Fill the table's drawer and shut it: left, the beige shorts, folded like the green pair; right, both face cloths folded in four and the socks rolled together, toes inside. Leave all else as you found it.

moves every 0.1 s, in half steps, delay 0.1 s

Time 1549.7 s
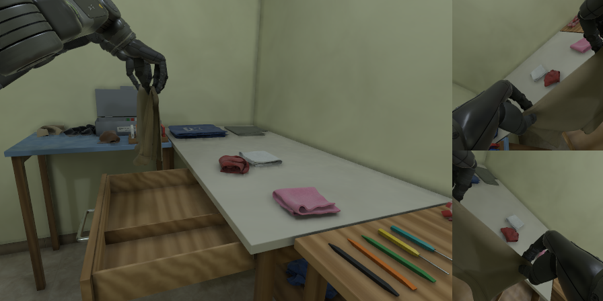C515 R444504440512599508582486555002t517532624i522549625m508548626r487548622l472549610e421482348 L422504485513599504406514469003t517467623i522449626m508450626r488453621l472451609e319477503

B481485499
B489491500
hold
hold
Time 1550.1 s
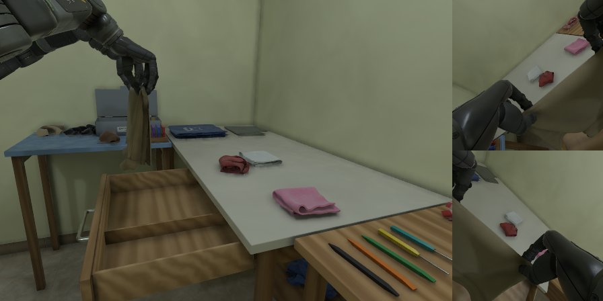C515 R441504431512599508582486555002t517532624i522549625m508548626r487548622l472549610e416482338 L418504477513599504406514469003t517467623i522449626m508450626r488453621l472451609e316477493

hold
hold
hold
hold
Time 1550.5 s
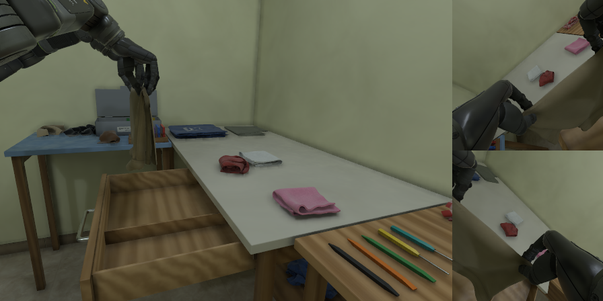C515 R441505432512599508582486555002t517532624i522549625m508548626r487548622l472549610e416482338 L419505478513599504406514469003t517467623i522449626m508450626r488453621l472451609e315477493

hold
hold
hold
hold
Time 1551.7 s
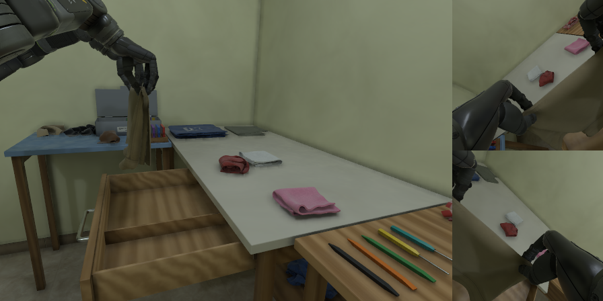C515 R441504432512599508582486555002t517532624i522549625m508548626r487548622l472549610e416482337 L418504478513599504406514469003t517467623i522449626m508450626r488453621l472451609e315477493

hold
hold
hold
hold
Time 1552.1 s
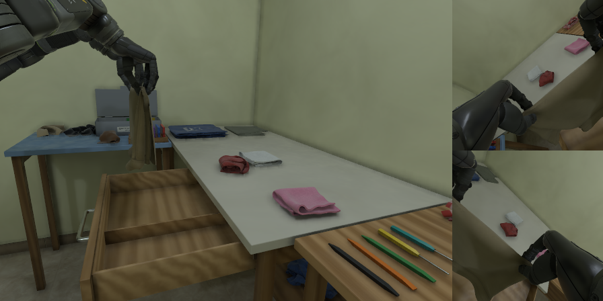C515 R441504432512599508582486555002t517532624i522549625m508548626r487548622l472549610e416482337 L418504478513599504406514469003t517467623i522449626m508450626r488453621l472451609e315477493

hold
hold
hold
hold
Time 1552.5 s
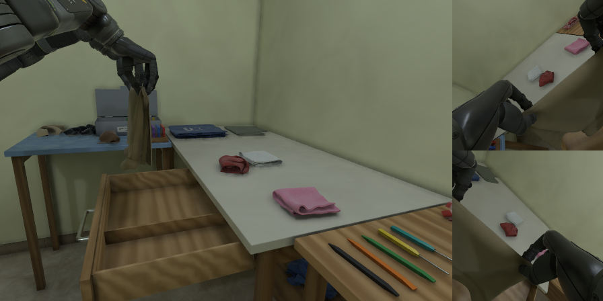C515 R441504432512599508582486555002t517532624i522549625m508548626r487548622l472549610e416482337 L418504478513599504406514469003t517467623i522449626m508450626r488453621l472451609e315477493

hold
hold
hold
hold
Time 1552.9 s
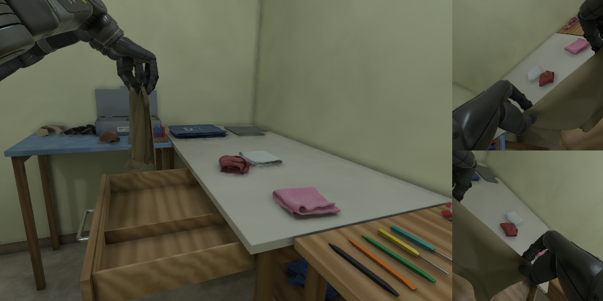C515 R441504432512599508582486555002t517532624i522549625m508548626r487548622l472549610e416482337 L418504478513599504406514469003t517467623i522449626m508450626r488453621l472451609e315477493

hold
hold
hold
hold
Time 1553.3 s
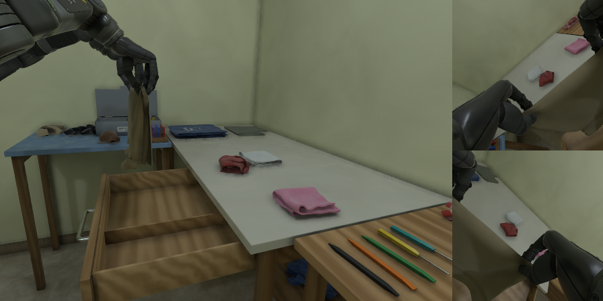C515 R441504432512599508582486555002t517532624i522549625m508548626r487548622l472549610e416482337 L418504478513599504406514469003t517467623i522449626m508450626r488453621l472451609e315477493

R494518495 L494518495
R488540492 L488540492
R484552491 L485552493
R484548493 L485550493
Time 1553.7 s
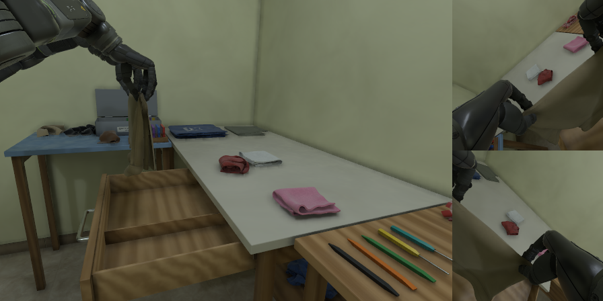C515 R440510431512599508582486555002t517532624i522549625m508548626r487548622l472549610e417484336 L417510477513599504406514469003t517467623i522449626m508450626r488453621l472451609e314478494

R482546492 L483546490
R483544490 L481544489e489510510
R481540489 L483540490
R480538491 L482538492
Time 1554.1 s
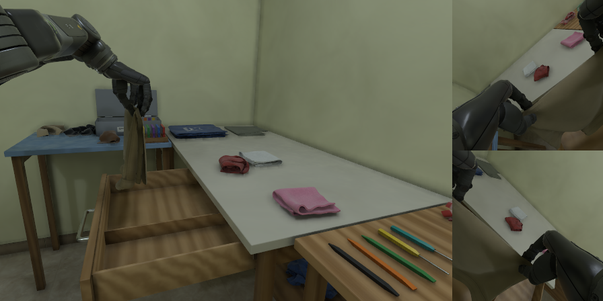C515 R437520430512599508582486555002t517532624i522549625m508548626r487548622l472549610e420488334 L414520475513599504406514469003t517467623i522449626m508450626r488453621l472451609e312481497

R480538491e505512494 L480538491
R480534491e503508493 L480534491
R476530489e503508493 L476530489
R473528488e503510497 L473528488
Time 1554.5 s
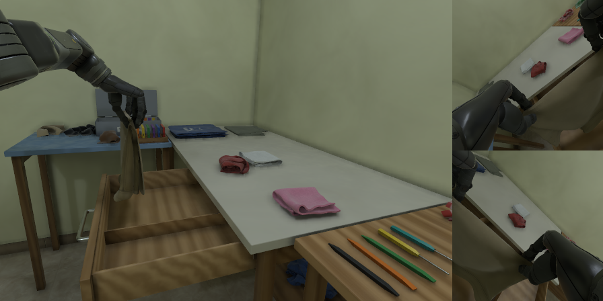C515 R433528428512599508582486555002t517532624i522549625m508548626r487548622l472549610e421490332 L410528474513599504406514469003t517467623i522449626m508450626r488453621l472451609e309484499

R472526485e502506496 L471524487
R471524487 L471524487
R469520486 L469522486
R471522487 L469522486e484504506
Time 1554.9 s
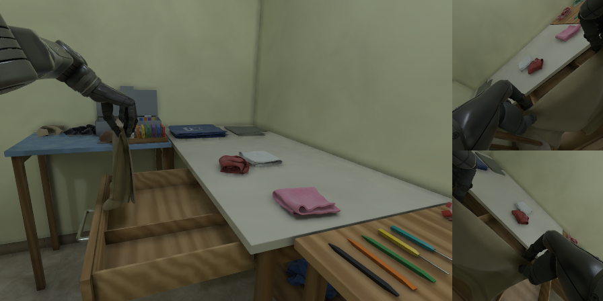C515 R427534426512599508582486555002t517532624i522549625m508548626r487548622l472549610e421492331 L405534471513599504406514469003t517467623i522449626m508450626r488453621l472451609e306486501

R475522488 L473522488e488502503
R478522490 L478520490
R482522492 L484522493
R487520494 L488520492
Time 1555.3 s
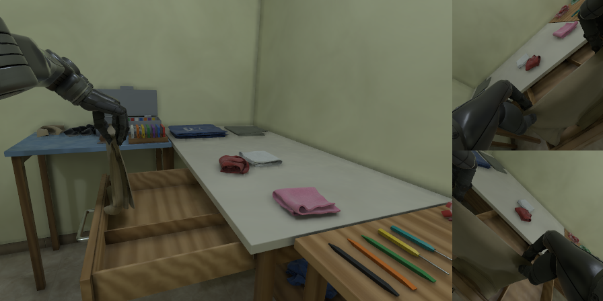C515 R422539424512599508582486555002t517532624i522549625m508548626r487548622l472549610e422493330 L400539469513599504406514469003t517467623i522449626m508450626r488453621l472451609e303488502

R492522494 L490522493
R494522495 L494522495
R501522498 L500522500
R508526501 L507524503501500498500
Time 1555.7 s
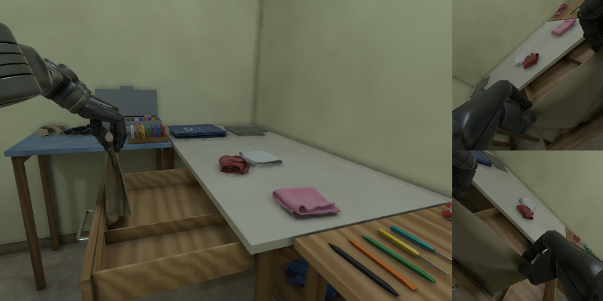C515 R421544423512599508582486555002t517532624i522549625m508548626r487548622l472549610e422496331 L398544469513599504406514469003t517467623i522449626m508450626r488453621l472451609e303490503

R517528506501502498500 L519528506
R524528509 L527528508502500496500
R530530511502500496500 L530530511
R534530511e505518504 L532530512e528510497
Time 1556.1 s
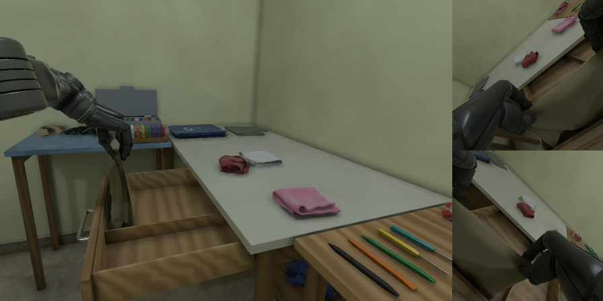C515 R425551425512599508583485554002t517532624i522549625m508548626r487548622l472549610e424499332 L403551471515599505406516469003t517467623i522449626m508450626r488453621l472451609e306493504

R534530511503500497500e505518504 L534530513502500496500e527510499
R534528511503500497500 L534528511
R530532511503500497500 L531532510502500496500
R530530511504500495500 L530530511501500494500
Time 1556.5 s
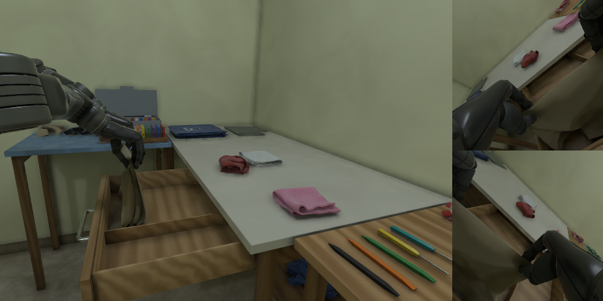C515 R432557428514598509582483555002t517532624i522549625m508548626r487548622l472549610e425503333 L410557474516599505406517470003t517467623i522449626m508450626r488453621l472451609e311495503

R528532511502500495500 L530532511501500492500
R528530511502500495500 L530530511503500493500
R531532510504500495500 L528532511502500495500
R533532510505500494500e502522510 L530532511502500495500
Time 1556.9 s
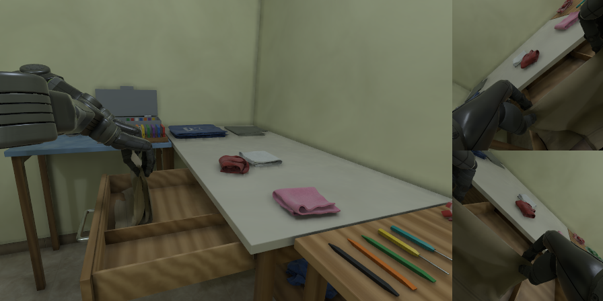C515 R439565431518598511581479554002t517532624i522549625m508548626r487548622l472549610e425509334 L417565476520598507407521470003t517467623i522449626m508450626r488453621l472451609e316501503

R531534510e502520510 L530532511501500494500
R530532511504500495500e501524512 L530532511501500494500
R530534511504500495500e502528510 L530534511502500495500
R532532512505500494500e501526512 L533532510503500493500
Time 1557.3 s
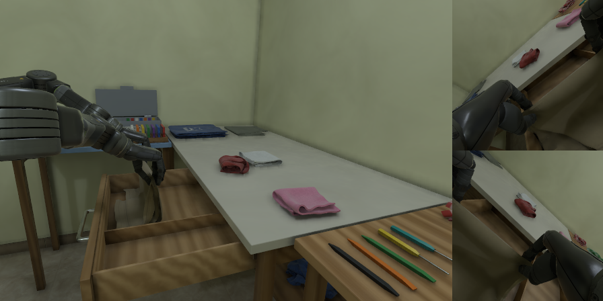C515 R446572433521597514581475554002t517532624i522549625m508548626r487548622l472549610e426513336 L423572479524597507408525470003t517467623i522449626m508450626r488453621l472451609e321506503

R533534510505500494500 L532534512502500490500
R533532510506500492500 L532532512502500490500e523532493
R530534511506500492500 L530532511502500490500e524532491
R530534511507500490500 L530532511504500491500
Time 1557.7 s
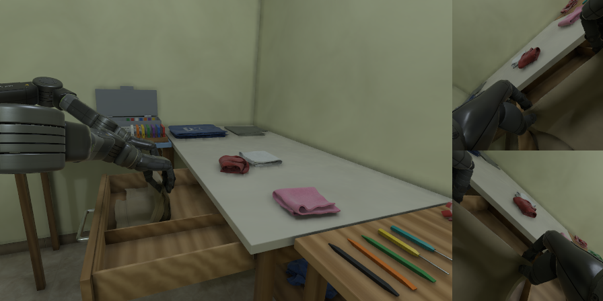C515 R453579436525595517579470553002t517532624i522549625m508548626r487548622l472549610e426519338 L430579482529595509409530471003t517467623i522449626m508450627r488453621l472451609e326512502

R530534511506500492500 L530536511502500490500
R533534510506500492500 L532534512503500488500
R534532511506500492500 L532534512503500488500
R528530511506500492500 L530530511504500491500
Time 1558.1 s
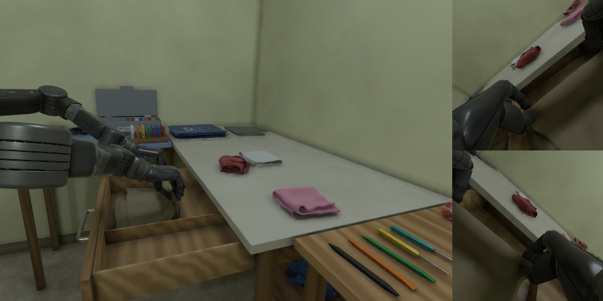C515 R460587439531593520577463552002t517532624i522549625m508548626r487548622l472549610e426526340 L437587485536593511412537472003t517467623i522449626m508450627r488453621l472451609e330520500

R517520506 L518520508502500495500
R506506501
R500496500501500498500
R496496498501500498500
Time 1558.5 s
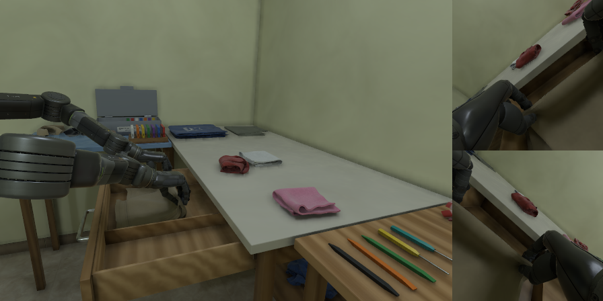C515 R464591441533592522576460551002t517532624i522549625m508548626r487548622l472549610e425530342 L441591487538592512413540472003t517467623i522449626m508450627r488453621l472451609e332526499

L499498497
hold
hold
hold
R500496500
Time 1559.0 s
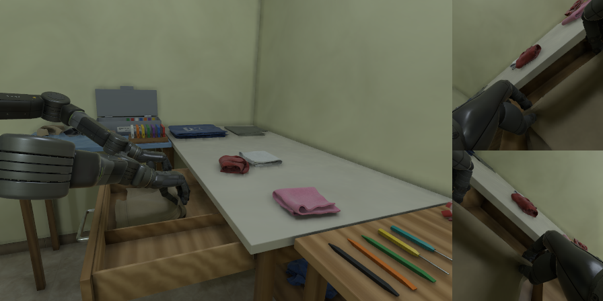C515 R463591441534591522576460551002t517532624i522549625m508548626r487548622l472549610e425530342 L441591487538591512413540472003t517467623i522449626m508450627r488453621l472451609e332526499

R502496501 L499498502
hold
L498498499
hold
hold
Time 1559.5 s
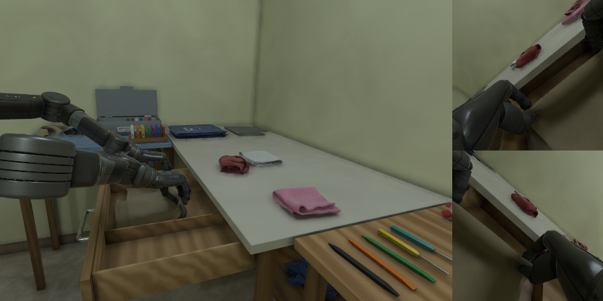C515 R464591441534591522576460551002t517532624i522549625m508548626r487548622l472549610e425530342 L441591487538591512413540472003t518467623i522449626m508450627r488453621l472451609e332526499

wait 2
R507506499501502498500 L509504500502500496500
R516514499503502497500e499510508 L520512500
R521520498504502495500 L522518499501500494500
R521514498502502495500 L522514499501502494500e517520486
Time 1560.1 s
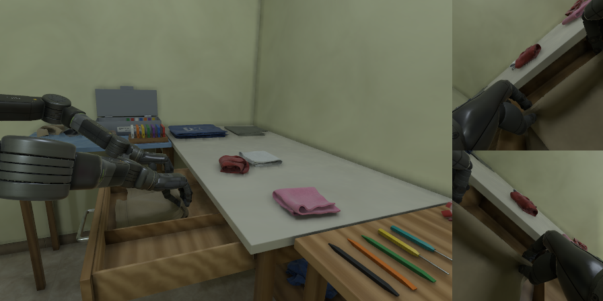C515 R466593441535591523576458550002t517532624i522549625m508548626r487548622l472549610e425531343 L444593487540591513413542473003t518467623i522449626m508450627r488453621l472451609e333528498

R516514499502502495500 L518514499502502495500
R513510500504502495500 L515510500502500495500
R512514499504500495500 L513514500
R513510500 L514510502500500496500
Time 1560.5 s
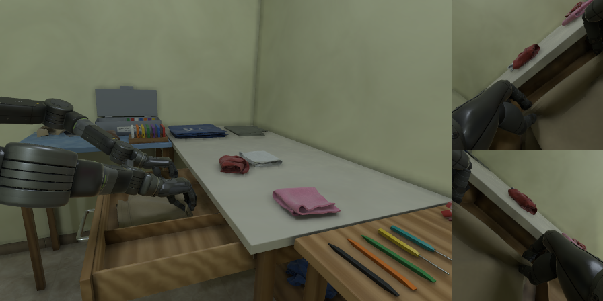C515 R470596441538589525575455548002t517532624i522549625m508548626r487548622l472549610e424535344 L448596487543589514415546473003t518467623i522449626m508450627r488453621l472451609e336532495

R512510499502500496500 L513510500502500495500
R512508499 L512508499
R509508500502500496500 L509508500502500496500
R509506500504500495500 L510506502500500496500
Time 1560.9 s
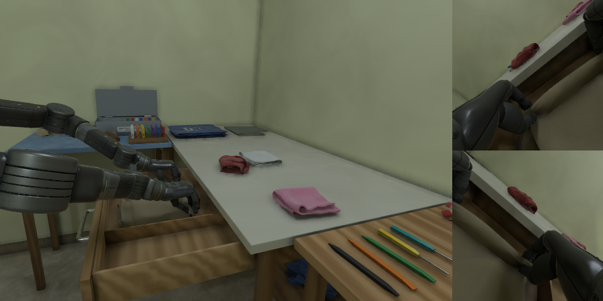C515 R472599442540588525574453547002t517532624i522549625m508548626r487548622l472549610e423537345 L451599488545588515416548474003t518467623i522449626m508450627r488453621l472451609e338536493

R507506499 L508508501500500496500
R505506498502500496500 L507506499502500496500
hold
L501500498501500498500
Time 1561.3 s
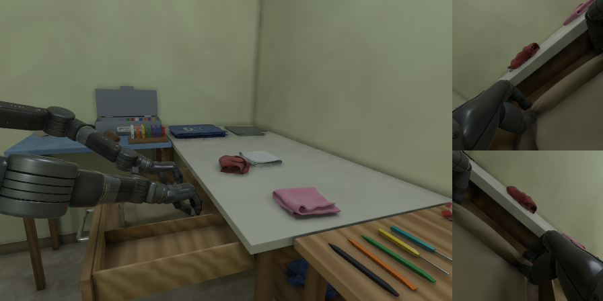C515 R474600442542587527573450547002t517532624i522550625m508548626r487548622l472549610e423539345 L453600488548587515417550474003t518467623i522449626m508450627r488453621l472451609e339539492

R501500498 L498498499
hold
hold
Rt502533486 Lt501471488i497521490
R501498498t501529489i497484493m497492495r500502500l499502500 L500496500t501475491i498516493m496509495r500497501l500497500
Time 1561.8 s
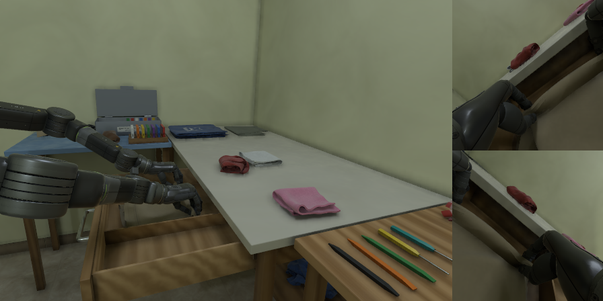C515 R474600442542587527573450547002t517532624i522550626m508548626r487548622l472549610e423540345 L453600488548586515418550474003t518467623i522449626m508450627r488453621l472451609e338540492

Rt499513496i498500499m497503498r500506499l498510501 Lt499489497i499501499m496498498r500493500l498490501
R501496498t498496500i499514500m497516499r500516500l499522501 L501494498t498505500i501488500m498487499r499482501l499483501
R501494498t499491500i500518500m498522501r500516500l500517500 L500494500t499510501i502484500m500485499r500478501l500483500
Rt499489500i500518498m498517499r501511500 L501492498t499513501i501483499m500486498r500486500
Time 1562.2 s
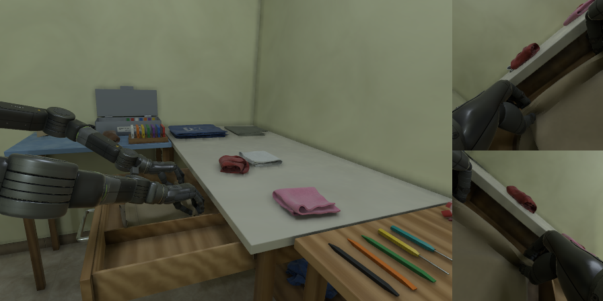C515 R474600442542587527573450547011t516532624i521558627m505559626r487559622l470565611e423540345 L453600488548586515417550474011t516467623i521441626m505442626r487440622l471438610e339540492

R500494500t499490500i500511498m499507499r500508499l502505499 Lt499510501i501489499m499490500r500493499l501493499
R498494499t499493500i500503500 L498494499t499507500i500497499m500495500l501496499
R498492499t499494500 L498494499i500501500r500499500l501497500
Rt499496501i500498501 L500494500
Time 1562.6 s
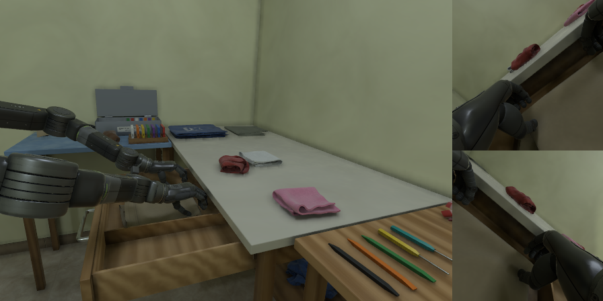C515 R474599442542587527573450547034t515522624i521571625m504571625r487570621l473572610e423539345 L453599488548586515418550474034t515478624i521429625m504430625r487429622l472428609e339539492

R500494500 L501494498
Rt500499501 Lt500501501
Lt500500501
Rt500501500 Lt501499501
Lt501498500
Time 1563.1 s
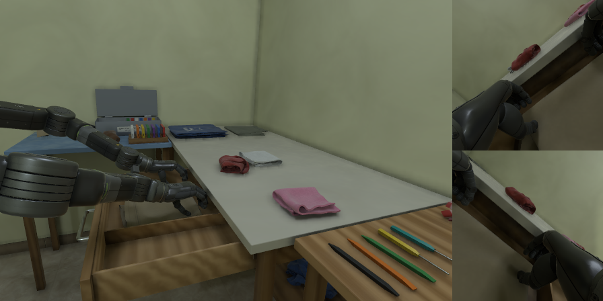C515 R475599442542587527573450547035t515520625i521570626m504571625r487570621l473572610e423539345 L453599488548586515418550474035t514480625i521430625m504430625r487429622l473427609e339539492

Rt500502500 Lt501498500
Rt500502500 Lt500498500
R498496499t500498500i500504500m500503500r500504500l500504500 L498496499t500502500i500497500m500497500r500497500l500497500
R496492498t500491500i500509500m500508500r500509500l500509500 L496492498499500502500t500508500i500491500m500491500r500491500l500491500
R495484498499500502500t500488499i500510499m500509500r500510500l500509500 L495484498t500513500i500486500m500486500r500488500l500488500
R493478497498500504500t500489499 L493476497501500503500t500517499i500484500m500484500r500484500l500485499
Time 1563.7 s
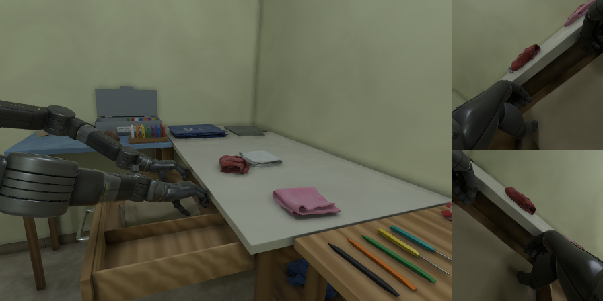C515 R474598442542587527573450547043t515518625i521576626m504576625r487576621l473579610e423539345 L453598488547587515417550474043t515482625i521424626m504424625r487423622l473421610e339538492

R491474496i500503500e505476498 L491472496500500504500t500520499i500483500m500483500r500484500l500486497e501470507
R489468495499500502500t500500501m500503500 L487470494t500518499i500487500m500483500r500485499l500487495e500466509
R488464492498500504500t500503501m500501500 L486466496498500504500t500511500i500492500r500488499
R485458489495500506500 L484458493497502507500i500494500l499493497
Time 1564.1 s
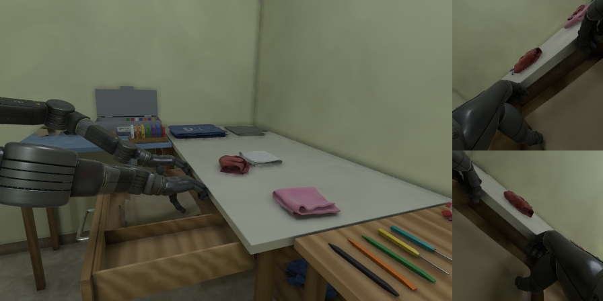C515 R472593441540588526574452547055t515510624i521581625m504581625r487581621l473582610e424534343 L451593487546588514416548474088t515505624i521403626m504402625r487403622l473405607e338533494

R480452486494498508500 L480446491498500510500
R475442482493498510500t500501500 L473438488497500512500
R472432474493498510500e505444474 L469432486497500512500e488426508
R469428471493498510500e502438470 L465428484497500512500e485422504
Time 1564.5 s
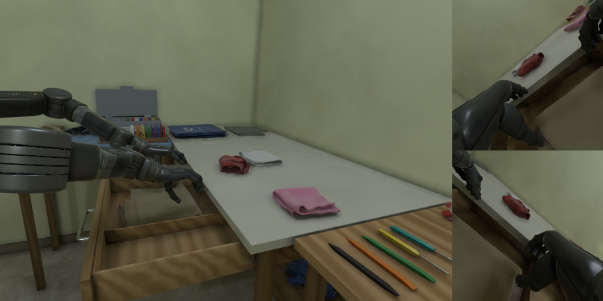C515 R468583438535591523576459550053t515513625i521581626m504581625r487581621l473582610e426527339 L447582486540591512413541473094t515507624i521399626m504399625r487398621l472399604e336522496

R469428466493498510500e500440465 L464428483497500512500
R469434466492498512500 L463436485496500514500
R470440464492496512500 L465442486496500514500
R472446465494494508500 L466452489498500510500
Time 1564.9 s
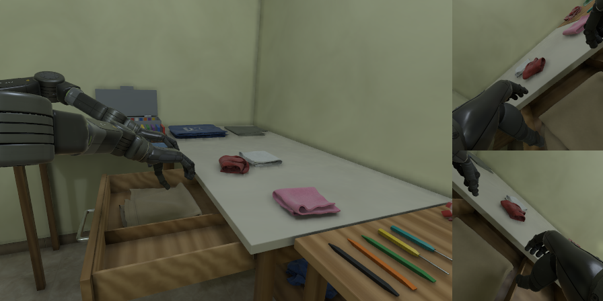C515 R462569431527594519578467553053t515513625i521581626m504581625r487581621l473582610e426515332 L439569482532594510410533472094t515507624i521399626m504399625r487398621l472399604e332507498

R474452462496494505500 L465460491499500506500
R475454458496492505500 L464464492498502504500
R476456456496492505500e489468451 L465464495498500504500e475470506
R478456452496492505500e487466452 L464464497498500505500
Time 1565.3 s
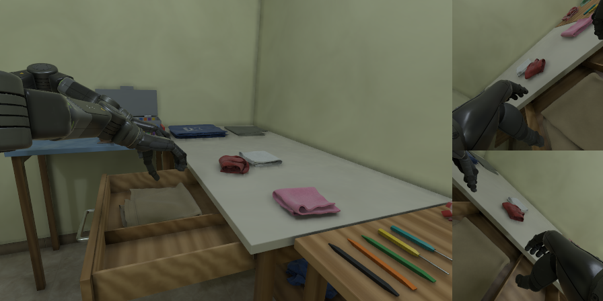C515 R457559423523596517577472558053t515513625i521581626m504581625r487581621l473582610e425508323 L432561481528596509408529472094t515507624i521399626m504399625r487398621l472399604e326500499

R477458450496492505500 L463464499
R479458444496490505500 L463466503498500504500
R480460443496490505500 L463468503500500504500
R481460441496492505500 L463468505499500506500
